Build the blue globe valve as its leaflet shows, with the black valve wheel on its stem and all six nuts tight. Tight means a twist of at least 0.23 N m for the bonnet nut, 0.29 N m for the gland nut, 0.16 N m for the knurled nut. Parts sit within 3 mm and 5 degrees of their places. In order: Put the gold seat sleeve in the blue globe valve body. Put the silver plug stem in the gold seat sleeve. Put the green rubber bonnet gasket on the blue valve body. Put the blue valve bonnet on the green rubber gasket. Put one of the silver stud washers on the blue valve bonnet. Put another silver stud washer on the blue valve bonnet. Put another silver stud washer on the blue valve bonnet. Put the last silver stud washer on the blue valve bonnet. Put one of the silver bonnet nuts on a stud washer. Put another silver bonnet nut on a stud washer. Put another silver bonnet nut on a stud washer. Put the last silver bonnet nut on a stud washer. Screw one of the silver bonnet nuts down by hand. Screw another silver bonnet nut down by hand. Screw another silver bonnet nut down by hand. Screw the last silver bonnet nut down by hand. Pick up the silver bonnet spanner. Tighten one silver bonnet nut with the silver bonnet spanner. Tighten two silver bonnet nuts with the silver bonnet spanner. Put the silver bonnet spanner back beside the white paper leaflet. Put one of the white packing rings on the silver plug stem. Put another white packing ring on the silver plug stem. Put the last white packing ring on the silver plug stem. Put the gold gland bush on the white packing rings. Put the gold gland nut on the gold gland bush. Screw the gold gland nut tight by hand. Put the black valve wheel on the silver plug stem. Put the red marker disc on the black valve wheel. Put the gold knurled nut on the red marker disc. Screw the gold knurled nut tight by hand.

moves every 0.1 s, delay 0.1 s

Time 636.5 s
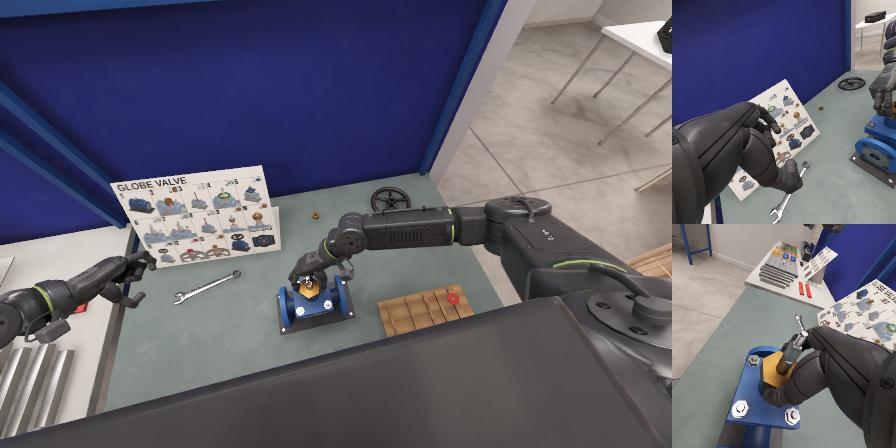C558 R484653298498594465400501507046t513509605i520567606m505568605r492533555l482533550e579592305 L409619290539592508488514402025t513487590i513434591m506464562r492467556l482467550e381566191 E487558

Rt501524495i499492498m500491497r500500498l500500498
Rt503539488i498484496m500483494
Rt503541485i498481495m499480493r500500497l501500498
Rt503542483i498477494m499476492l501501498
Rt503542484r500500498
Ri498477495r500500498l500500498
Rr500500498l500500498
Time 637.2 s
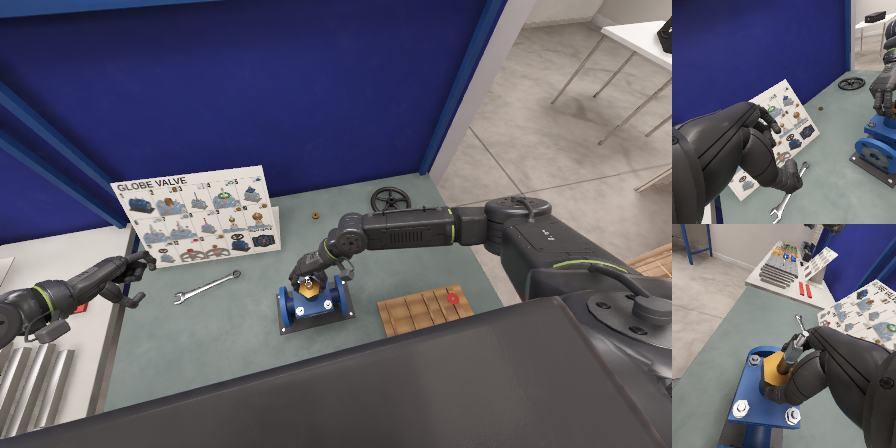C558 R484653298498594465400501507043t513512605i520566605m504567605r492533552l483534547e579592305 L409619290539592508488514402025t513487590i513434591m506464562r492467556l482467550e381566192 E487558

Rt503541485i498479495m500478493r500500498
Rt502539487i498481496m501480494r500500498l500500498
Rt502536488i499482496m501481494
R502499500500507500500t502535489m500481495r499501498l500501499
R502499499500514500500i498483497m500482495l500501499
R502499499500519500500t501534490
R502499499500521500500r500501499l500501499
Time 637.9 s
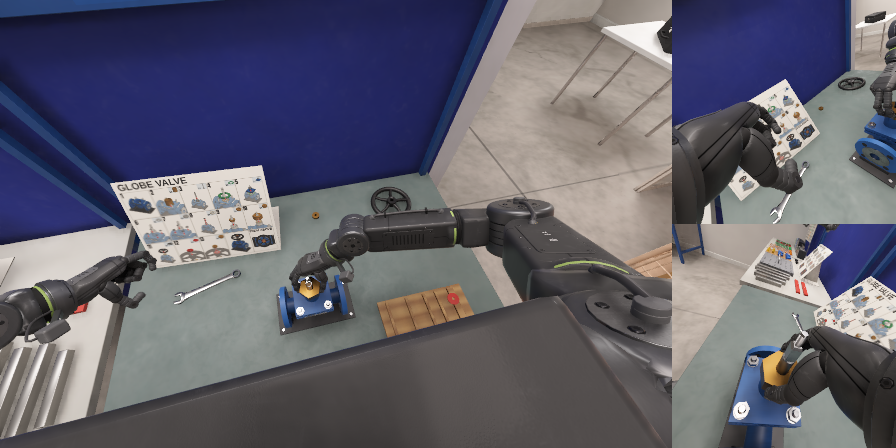C558 R484653298496594465401501514043t512511605i521566605m506568605r492534548l482534544e581593304 L409619290539592508488514402025t513487590i513434591m506464562r492467556l482467550e381566191 E487558

R502500500500521500500t506533491i498484497
R502500501500521500500t509531491m498481494r500501499
R502500501500517501500t511530492i497485497r500501500
R503500502501513501500t512530492i497486497
R501500500500499500500t513530492r500501500
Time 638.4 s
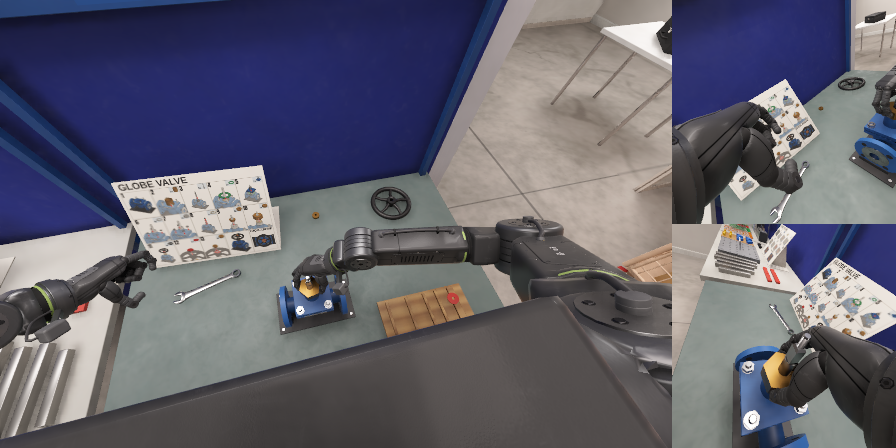C558 R484653298487594467409502542042t506512604i522565606m507568606r492535547l482535543e585598298 L409619290539592508488514402025t513487590i513434591m506464562r492467556l482467550e381566192 E487558

hold
Rt514530492i496486497
hold
hold
Rt511527494i497488498m498485496
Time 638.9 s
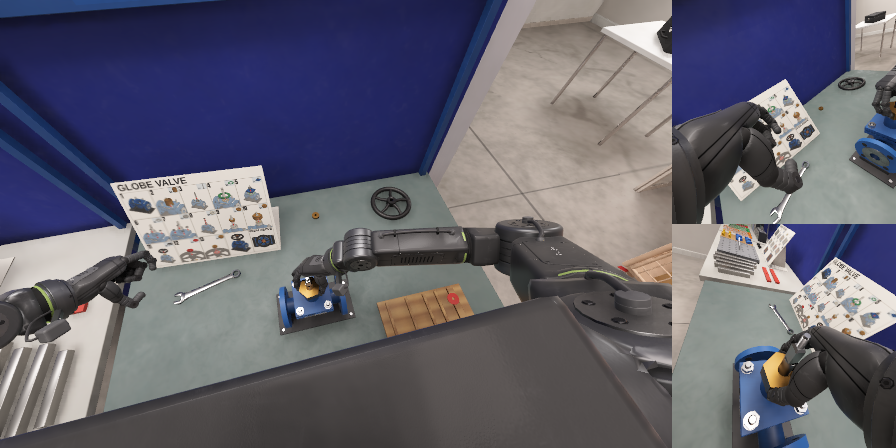C558 R484653297487594467408502540042t509511604i521565606m506568605r492536547l482535543e584597297 L409619290539592508488514402025t513487590i513434591m506464562r492467556l482467550e381566192 E487558

Rt505511499i499495499m499493499
Rt499500500i501500500m501500500
Rt499499500i500501500m501501500
Rt500499500i500502500m500502500
Rt500499500i500502500m500502500
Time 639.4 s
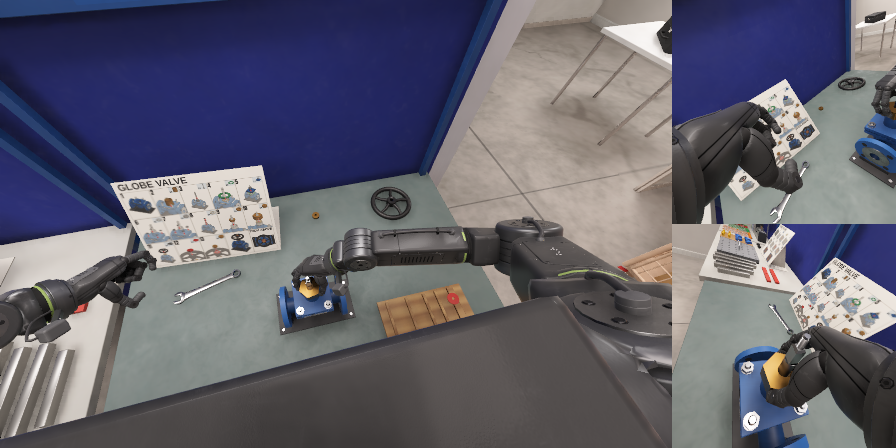C558 R484653298487594467409502541046t509509604i522566606m507569606r492536547l482535543e584597298 L409619290539592508488514402025t513487590i513434591m506464562r492467556l482467550e381566192 E487558

Rt500496500i500504500m500504500
Rt502493500i499508500m500507500r500500501l500499501
Rt503495500i499506500m499505500r500498505l500498505
Rt503499500i499503500m499501500r500499504l500499503
Rm499498500r500498504l500500504
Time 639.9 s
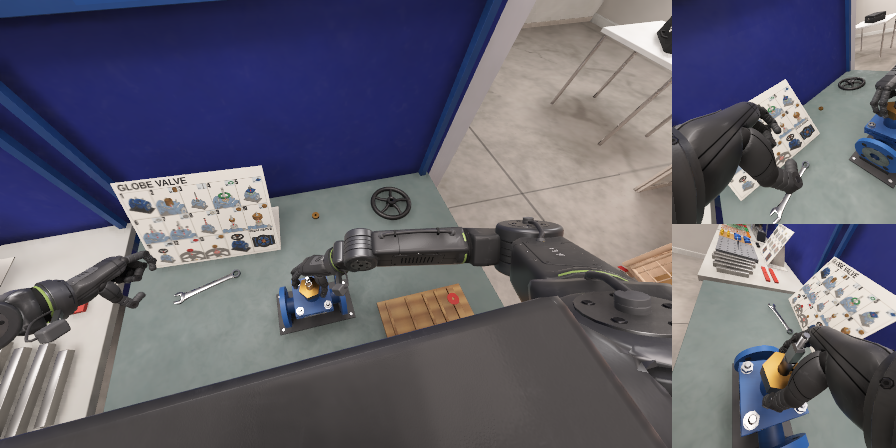C558 R484653298487594467409502541060t511503604i521574606m506576606r492535550l482534546e584597297 L409619290539592508488514402025t513487590i513434591m506464562r492467556l482467550e381566191 E487558

Rr500498503l501499503
Rr500499503l501499503
hold
Rl500500501
Rr500501501
R502499500500499500500
R501499500500487500500
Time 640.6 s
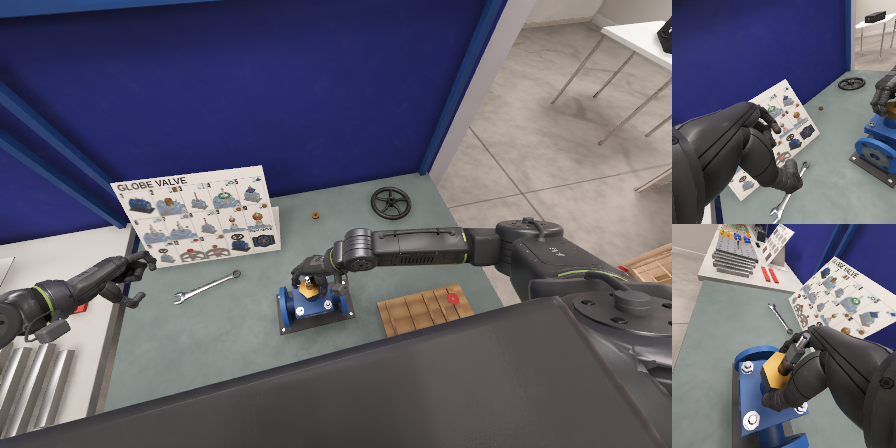C558 R484653297487594467409502541058t512504604i520574606m505574606r492534555l482533550e584597297 L409619290539592508488514402025t513487590i513434591m506464562r492467556l482467550e381566191 E487558

R501499502500473501500t500502500m500498499
R500499503501473501500t500508500i499494499m500493499
Rt500513500i499490500m500488500
R501499500500494500500t500512500i500489500m500489500
Rt500511499i500497500m500497499
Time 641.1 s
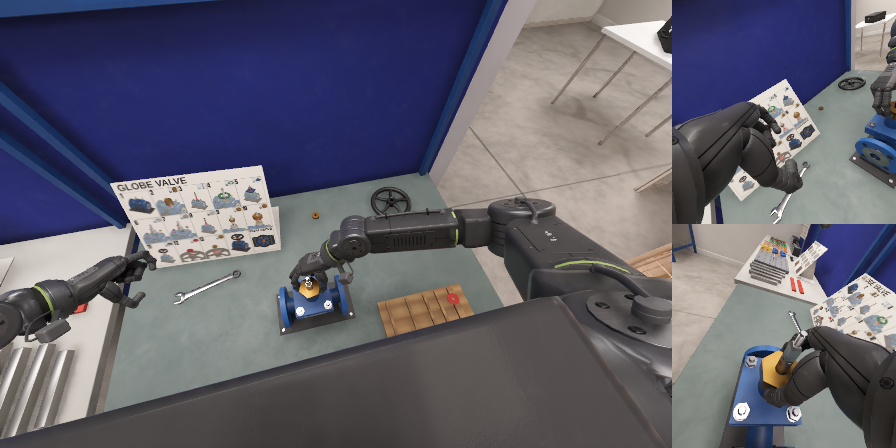C558 R484653298496594465401501515046t513509605i520568605m505568606r492534555l482533550e581592304 L409619290539592508488514402025t513487590i513434591m506464562r492467556l482467550e381566191 E487558

Rt501528494i499490498m500489496r500500498l500500498
Rt503542485i498482496m500482493l501500498
Ri498481496m500480494r500500498
Rt503542484i498477495m500477493r500500498l501500498
Rr500500498
Rr500500498l500500498
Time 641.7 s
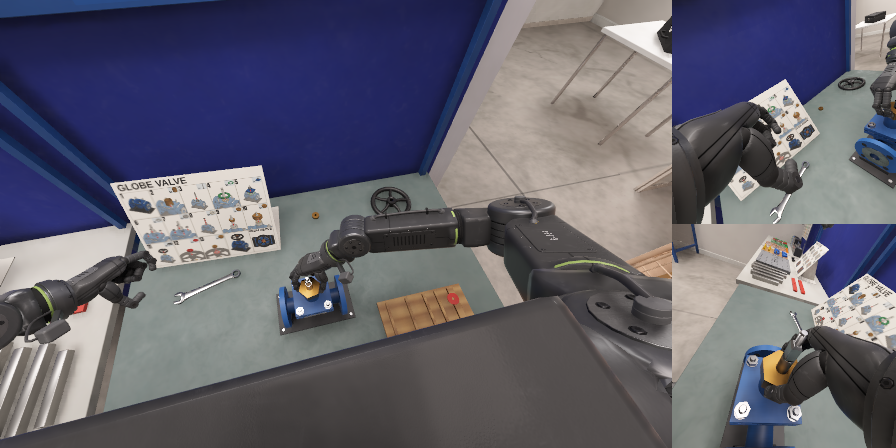C558 R484653298496594465401501515043t514512605i520567605m505568605r492534552l483533547e580592305 L409619290539592508488514402025t513487590i513434591m506464562r492467556l482467550e381566191 E487558

hold
Rt502541485i498479496m499478494r500500498l500500498
Rt502539486i498480496m499479494r500500498
Rt502538487i498481496m499480494r500500498l500501498
R500499499t502537488i498482496m500481494r500501498
Rt501536488
Rt501535489l500501499
Ri498483497m500482495r499501499
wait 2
R501499499500507500500
